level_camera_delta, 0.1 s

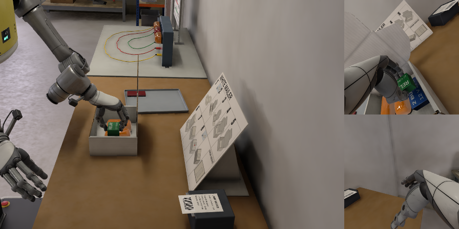R -306 623 801, 74 67 -6, 19 -30 -94, 104, tips 9 -10 133, 25 112 135, 7 113 135, -11 113 131. L -178 685 1213, 13 99 11, -99 13 -6, 38, tips 14 -23 134, 25 -76 136, 6 -77 135, -11 -77 131. Base. Camera 779, 2 46 89, 100 -5 0

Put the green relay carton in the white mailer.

Ri500500500m500500500r500500500 L500530501500500500484t500485497i500508499m500503499r500503499 B500500500
